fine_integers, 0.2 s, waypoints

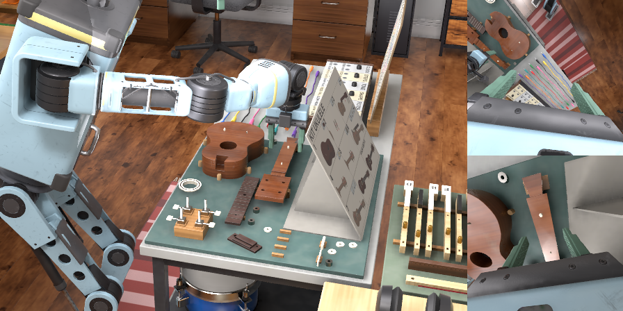R 581 43 875, 0 0 -100, 98 -21 0, 69. L 366 282 1210, 0 0 -100, -42 91 0, 110. Base. Camera 494 -1782 1878, -3 87 -49, 100 4 1
58136,4252,87535,-24402,-19723,-3,6946,36582,28200,121022,-6817,30651,-11,11000,0,0,0

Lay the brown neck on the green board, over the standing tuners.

58216,4311,86735,-24425,-19709,-14,5246,36583,28208,121016,-6819,30652,-13,11000,-7,18,-1
